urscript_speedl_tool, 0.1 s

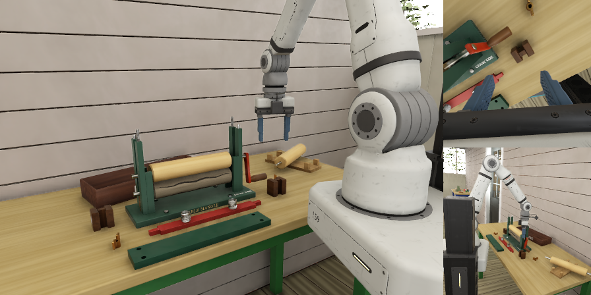R 156 199 921, 0 100 1, 100 0 5, 67. Base. Camera 390, -1 24 97, 100 2 0

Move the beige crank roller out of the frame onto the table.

speedl(in_tool([-0.023, -0.087, -0.170, 0.07, -0.03, 0.67]), a=5)
rq_move(99)
set_base([0.000, 0.000, 0.00])
